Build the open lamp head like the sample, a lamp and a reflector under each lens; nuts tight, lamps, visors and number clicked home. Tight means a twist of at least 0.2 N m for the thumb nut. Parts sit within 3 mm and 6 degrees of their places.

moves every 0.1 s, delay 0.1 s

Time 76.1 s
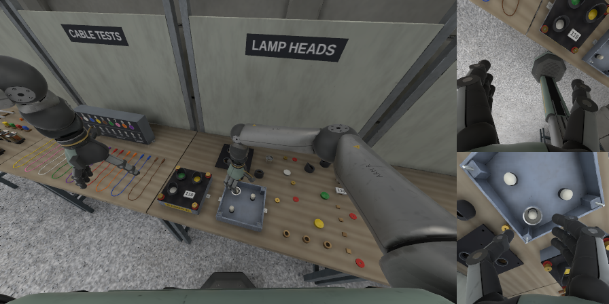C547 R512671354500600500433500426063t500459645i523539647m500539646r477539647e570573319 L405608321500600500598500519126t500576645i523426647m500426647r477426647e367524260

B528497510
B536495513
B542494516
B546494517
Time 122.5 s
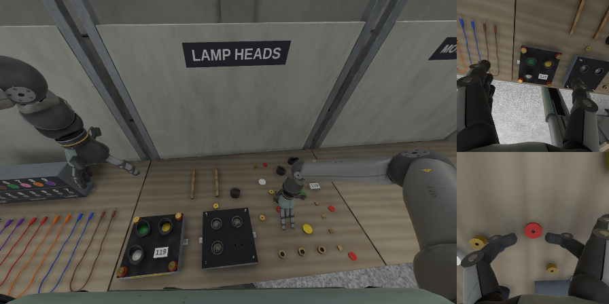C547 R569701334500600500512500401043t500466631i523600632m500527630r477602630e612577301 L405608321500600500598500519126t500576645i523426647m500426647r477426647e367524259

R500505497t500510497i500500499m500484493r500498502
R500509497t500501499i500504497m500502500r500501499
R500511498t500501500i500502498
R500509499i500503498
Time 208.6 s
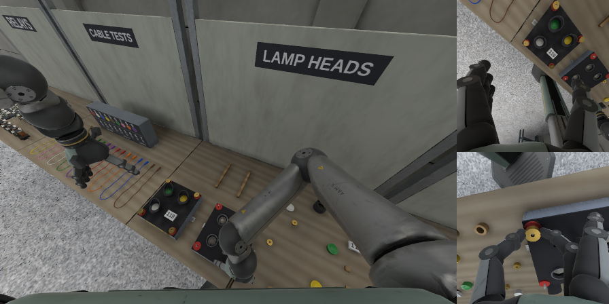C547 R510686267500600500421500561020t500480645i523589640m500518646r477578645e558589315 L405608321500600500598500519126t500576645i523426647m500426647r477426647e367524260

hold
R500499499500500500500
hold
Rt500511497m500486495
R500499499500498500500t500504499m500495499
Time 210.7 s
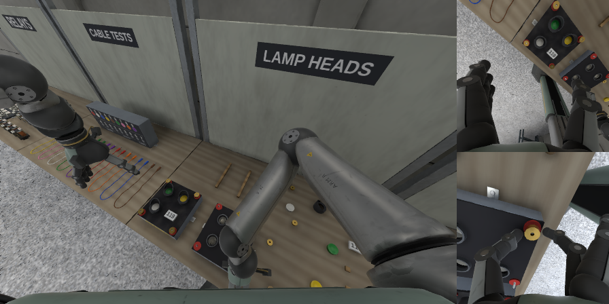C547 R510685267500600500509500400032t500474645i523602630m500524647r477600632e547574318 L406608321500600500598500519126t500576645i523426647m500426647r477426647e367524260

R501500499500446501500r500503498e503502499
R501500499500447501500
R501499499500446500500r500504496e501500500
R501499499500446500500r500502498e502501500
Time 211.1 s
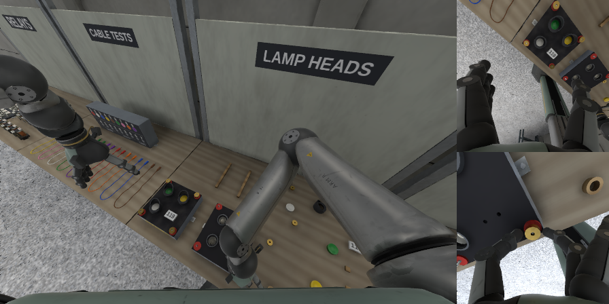C547 R510685267500600500579500438032t500474645i523603629m500524647r477601631e547574318 L406608321500600500598500519126t500576645i523426647m500426647r477426647e367524260

R501500499500445500500
R501500499500446501500e502500500
R501499499500445501500e504501500
R501499499500446500500e505503501
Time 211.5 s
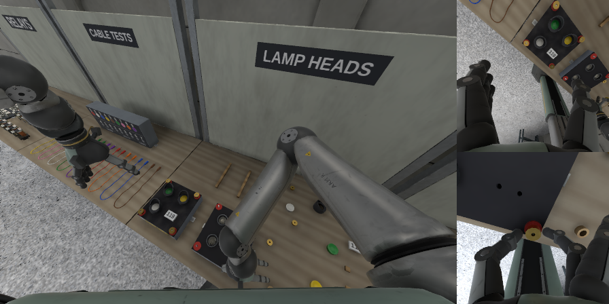C547 R510685267500600500599500515032t500474645i523603629m500524647r477602629e547574318 L406608321500600500598500519126t500576645i523426647m500426647r477426647e367524260

R501499499500445500500e502503499
R501500499500445500500
R501500499500446501500e501500499
R501499499500446501500
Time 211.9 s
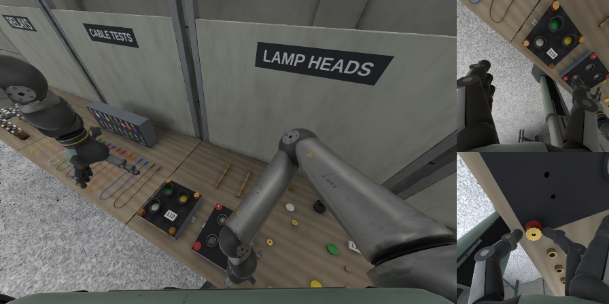C547 R510685267500600500564500577032t500474645i523603629m500524647r477602629e546574318 L405608321500600500598500519126t500576645i523426647m500426647r477426647e367524260

R501500499500446500500e495495500
R501500499500445500500
R501499499500449500500
R501499499500468500500
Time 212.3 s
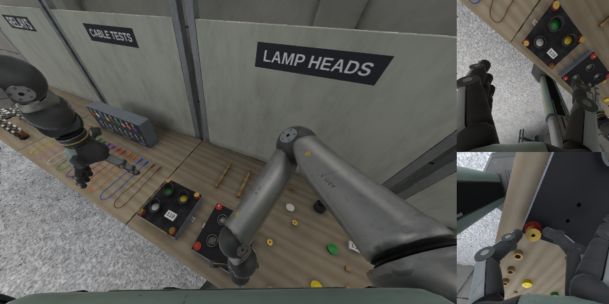C547 R510685267500600500489500599032t500474645i523603629m500524647r477602629e545573318 L405607321500600500598500519126t500576645i523426647m500426647r477426647e367524260

hold
R501499499500499501500
hold
hold
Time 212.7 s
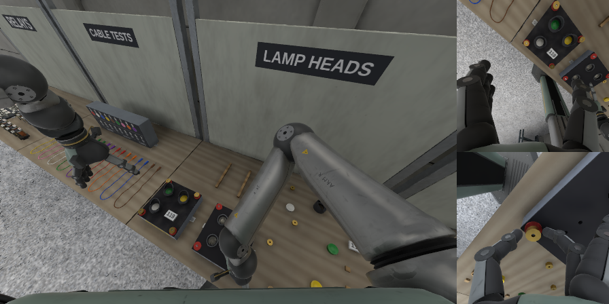C547 R510685267500600500462500592032t500474645i523603629m500524647r477602629e543571318 L406607321500600500598500519126t500576645i523426647m500426647r477426647e368524260

R501500499500501500500t500502500m500498500
R501500499500503500500t500505500m500495500
R501500499500506500500
R501499499500510500500t500505500m500495500
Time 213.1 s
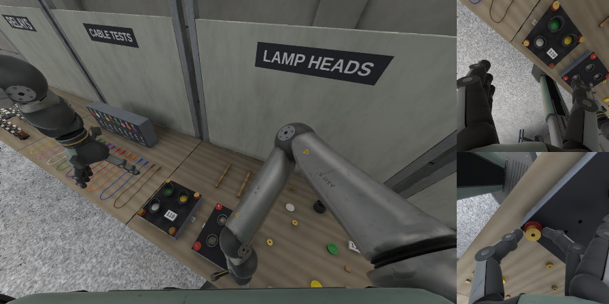C547 R510685267499600500463500593029t500475645i523603629m500522647r477602629e544571318 L406607321500600500598500519126t500576645i523426647m500426647r477426647e367524260

R501499499500517500500t500505500m500495500
R501500499500526500500t500505500m500500499
R501500499500538500500t500503499m500494498
R501500499500547500500t500507497i500497503m500487495r500495504
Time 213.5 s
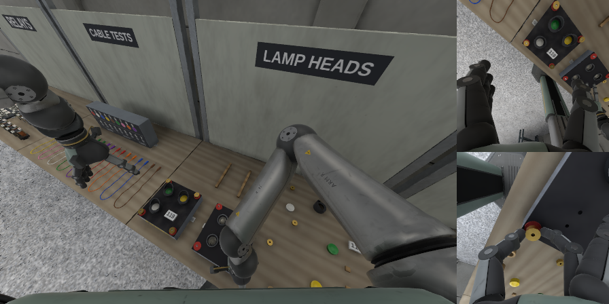C547 R510685267499600500495500600022t500480645i523603629m500520647r477602629e547574318 L406607321500600500598500519126t500576645i523426647m500426647r477426647e367524260

R500500499501552500500t500511495i500493506m500479492r500494505
R501500499501552500500i500492506r500494505
R500499498500553500500t500512496i500493506m500480492r500494505
R501499498500553500500t500511496i500494505m500480492r500494505
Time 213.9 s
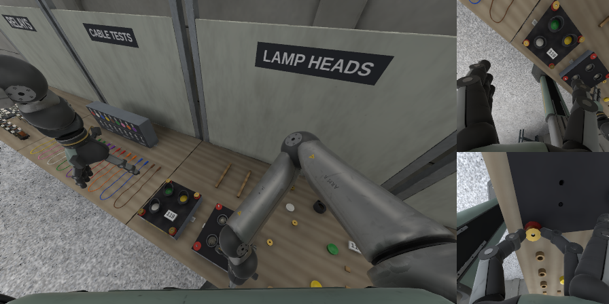C547 R510685267499600500566500575020t500481644i523596635m500518646r477597634e551579317 L406607321500600500598500519126t500576645i523426647m500426647r477426647e367524260

R500499498500554500500i500493504r500493505e507509498
R500499498500553500500r500493504
R500499498500552500500i500497502r500494504
R500499498500553500500r500494504
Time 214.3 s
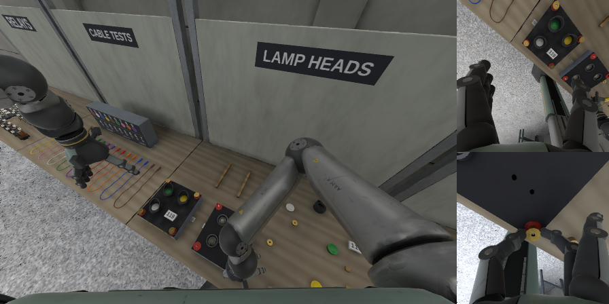C547 R510685267500600500599500515020t500481644i523587641m500518646r477590639e554583317 L405607321500600500598500519126t500576645i523426647m500426647r477426647e367524259

R500499498500553500500r500493504
R500499498500552500500r500497502
R499499498500553501500e505505498
R499499498500553501500r500499500e498495501
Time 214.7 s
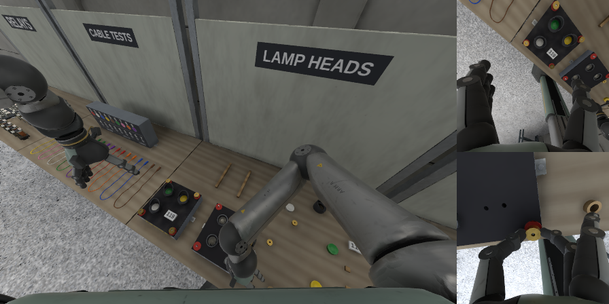C547 R510685267500600500573500432020t500481644i523586642m500518646r477583643e558588315 L405607321500600500598500519126t500576645i523426647m500426647r477426647e367524259

R499499498500552500500r500500499
R499499498500553500500
R499499498500553500500r500497501e498497501
R499499498500553500500r500495502e496494502
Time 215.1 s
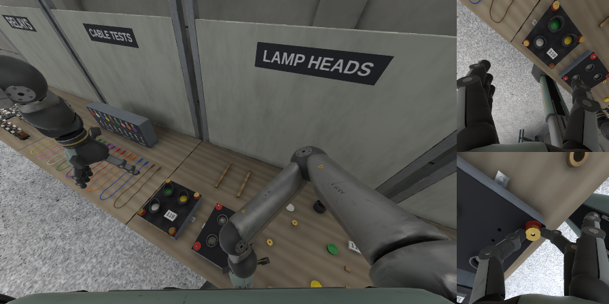C547 R510685267500600500513500401020t500481644i523587642m500518646r477583643e559589315 L405608321500600500598500519126t500576645i523426647m500426647r477426647e367524259

R499499498500552500500
R499499498500552500500e501500500
R500499499500553500500e497494502
R499499499501553500500
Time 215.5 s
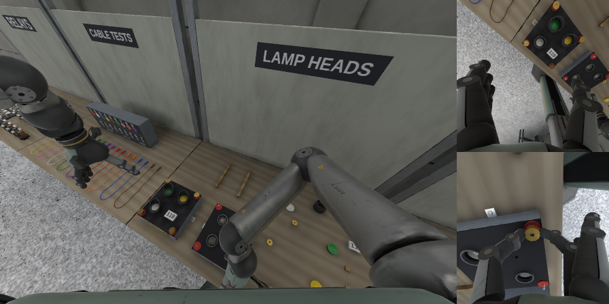C547 R510686267500600500439500421020t500480645i523587642m500517646r477578644e558588315 L405608321500600500598500519126t500576645i523426647m500426647r477426647e367524260

R500499499501553500500e500499501
R500499499500553501500e500494502
R500499499500553501500
R500498499500553500500
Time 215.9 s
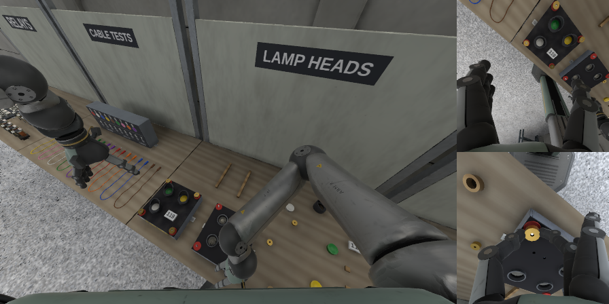C547 R510686267500600500401500489020t500479645i523587642m500517646r477578645e557587315 L405608321500600500598500519126t500576645i523426647m500426647r477426647e367524260

R500499499500552500500e505506498
R500499499500549500500e497494502
R501499498500531500500
R501499498t500514495m500483493
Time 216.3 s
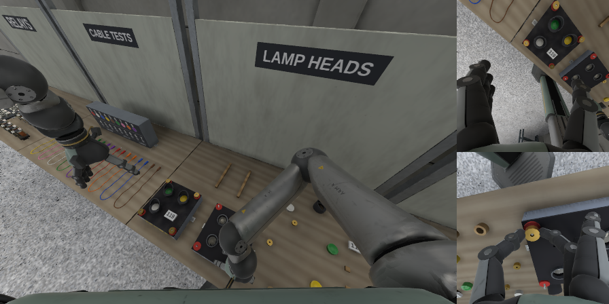C547 R510686267500600500421500562020t500479645i523587642m500517646r477578645e558589315 L405608321500600500598500519126t500576645i523426647m500426647r477426647e367524260

hold
hold
R501499498500499500500t500510497i500501499m500487495
R500499498500496500500t500503499i500501500m500495499
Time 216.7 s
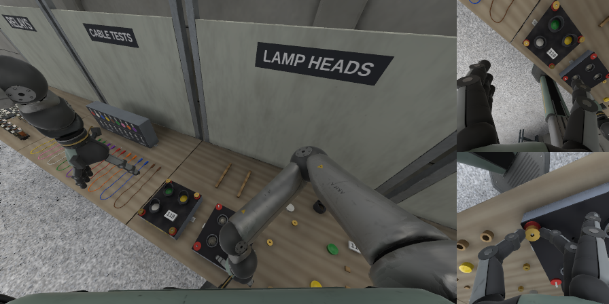C547 R510686267500600500427500569020t500480645i523587641m500517646r477578645e558588315 L405608321500600500598500519126t500576645i523426647m500426647r477426647e367524260

R500499499500491500500t500499500m500499500
R500499499500484500500t500499500i500501499m500500499
R501499499500469501500t500499500e496491502
R502499499500454501500t500499500i500499501m500501500
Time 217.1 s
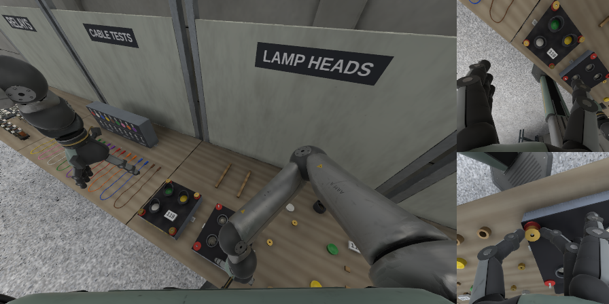C547 R510685267500600500419500558023t500478645i523586642m500518647r477578645e557588315 L405608321500600500598500519126t500576645i523426647m500426647r477426647e367524260

R502499500500448500500t500497500i500498502m500503500
R501500500501447500500t500496499i500498501m500504500e490487504
R501500499500447500500t500497500i500501500m500503500
R501499499500447500500t500499500i500508495m500503500r500509496
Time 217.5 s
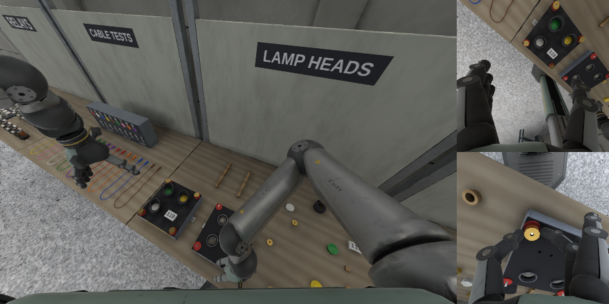C547 R510685267499600500401499489028t500476645i523585643m500521646r477578645e554583317 L405608321500600500598500519126t500576645i523426647m500426647r477426647e367524260

R501499499500447500500i500512492r500516491e490487502
R502500499500447500500r500516490
R501500499500446500500i500506495r500513491
R501499499500447500500i500505496r500510493e489487501
